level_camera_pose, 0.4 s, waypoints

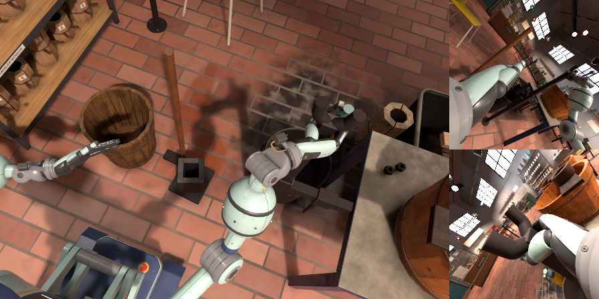R 297 653 373, 36 10 93, 93 4 -37, 18, tips 11 32 122, 18 70 123, 4 61 123, -12 71 121. L -308 920 311, 89 0 -45, -45 -3 -89, 28, tips 55 -104 75, 26 -140 101, 5 -154 102, -18 -145 97. Camera 1719, 6 92 39, 100 -7 0
R574663343536510593593504463018t500500500i500500500m500500500r500500500 L423730328589500455455497411028t500500500i500500500m500500500r500500500

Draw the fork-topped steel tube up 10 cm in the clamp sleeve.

R574658342537510593593502463004t508531486i502484496m500496498r500497499 L423730328589500455455497411029i501498497
